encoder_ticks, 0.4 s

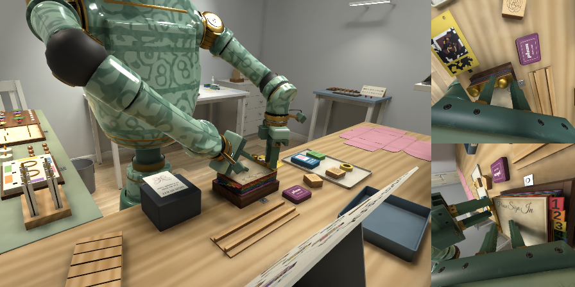R joints 83 9 -126 87 -138 -6 -53, 393 134 896, -1 84 -54, -1 -54 -84, 25. L joints 46 38 -56 104 96 -121 150, 426 206 894, -1 1 -100, 83 -56 -1, 33. Torso joints 390. Base. Camera 834 -365 1212, -71 60 -36, 64 77 3
2989,2145,620,3037,476,1977,1449,25,2570,2485,1406,3234,3137,673,3755,33,390,0,0,2048

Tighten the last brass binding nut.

2989,2143,617,3035,477,1977,1451,26,2574,2486,1401,3233,3138,677,3820,33,389,0,0,2048
